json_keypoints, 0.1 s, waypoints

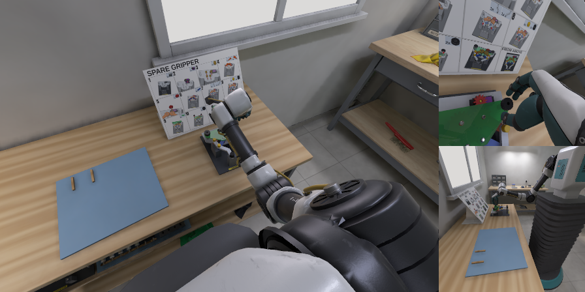R 512 -405 891, -1 0 -100, 70 -72 -1, 32, tips 15 23 125, 24 70 126, 6 70 125, -10 40 66, -22 39 59. Base. Head -31 53. Camera 60 -42 1494, 51 -31 -80, -52 -85 0
{"arm": {"points": [513.5, -404.8, 1011.3, 494.2, -386.4, 891.4, 530.2, -423.6, 891.1], "thumb": [15.3, 23.2, 124.6], "index": [23.8, 70.1, 125.6], "middle": [5.9, 69.8, 124.8], "ring": [-10.0, 40.1, 65.7], "little": [-21.6, 38.9, 59.2]}, "base": [0.0, 0.0, 0.000], "head": [-0.548, 0.922]}

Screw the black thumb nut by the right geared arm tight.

{"arm": {"points": [513.5, -405.2, 1011.3, 486.6, -402.4, 891.5, 538.6, -407.4, 891.1], "thumb": [16.1, 22.8, 124.6], "index": [23.9, 70.8, 125.7], "middle": [5.9, 70.3, 124.9], "ring": [-10.1, 40.1, 65.8], "little": [-21.4, 38.9, 59.4]}, "head": [-0.547, 0.922]}
